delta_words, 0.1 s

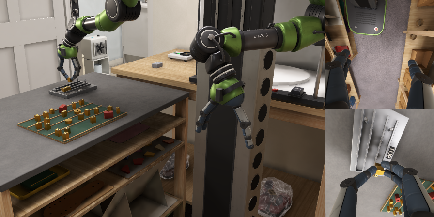R -421 450 1580, 5 100 -8, 97 -7 -22, 10, tips 0 -15 145, 12 11 145, -12 14 147. L 161 394 846, 0 100 0, 73 0 -68, 126, tips 0 75 145, 12 -74 147, -12 -74 147. Base. Camera 533, 0 36 93, 100 0 0

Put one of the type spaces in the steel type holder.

R right 4 up 4 tipaway 5 tipleft 7 close 10t500503499i500500500m500495498 L right 0 tipaway 0 B500500500
